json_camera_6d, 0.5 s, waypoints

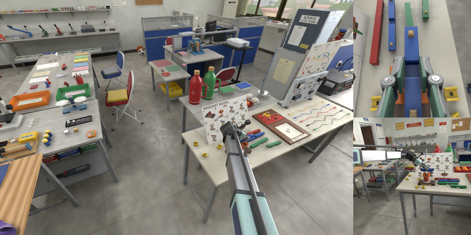R 461 129 1046, 72 28 63, 40 57 -71, 19. Base. Camera 925, 0 -78 -63
{"arm": {"position": [0.461, 0.129, 1.046], "rotation": [0.559, -0.771, -0.303, 0.403, 0.573, -0.714], "gripper": 0.019}, "base": [0.000, 0.000, 0.000]}

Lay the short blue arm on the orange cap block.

{"arm": {"position": [0.448, 0.134, 1.055], "rotation": [0.556, -0.776, -0.298, 0.414, 0.570, -0.710], "gripper": 0.000}, "base": [0.000, 0.000, 0.000]}
